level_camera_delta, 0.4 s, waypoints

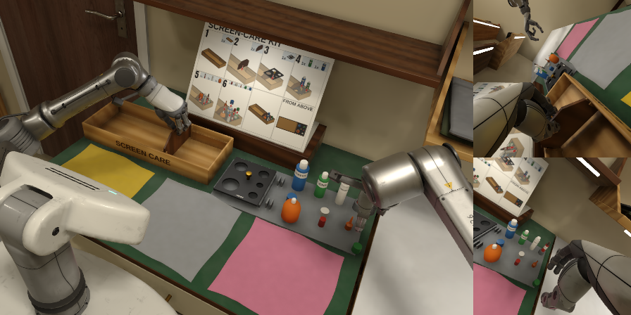R 330 618 547, 0 100 0, 54 0 84, 45, tips 14 20 134, 26 81 135, 6 81 135, -11 43 71. L -118 704 934, 21 94 26, -90 9 42, 0, tips 17 -42 134, 26 -58 135, 8 -58 136, -11 -47 60. Base. Camera 800, 6 65 76, 100 -9 0

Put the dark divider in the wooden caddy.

R500500500500500500501t500500500i500500500m500500500r500500500 L500512500500500500500t506467484i495517492m497519489r500501500 B500500500
